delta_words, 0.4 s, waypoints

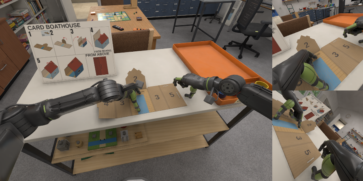R 225 455 433, -20 94 28, -66 -34 67, 38, tips 15 10 113, 15 83 114, 6 44 74, -10 40 66, -21 39 60. L 11 468 381, 43 90 -2, -6 1 -100, 67, tips 18 11 123, 16 -99 126, 6 -43 71, -10 -41 62, -21 -40 56. Base. Head -2 46. Camera 481, 0 73 69, 100 0 0

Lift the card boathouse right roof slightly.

R left 8 down 12 away 3 ccw 1 open 1t500500500i500500500m500500500r500500500l500500500 L down 4 near 1 tipaway 0 close 2t497498501i499497499m500500501r500500502l500501501 B500500500 E500500
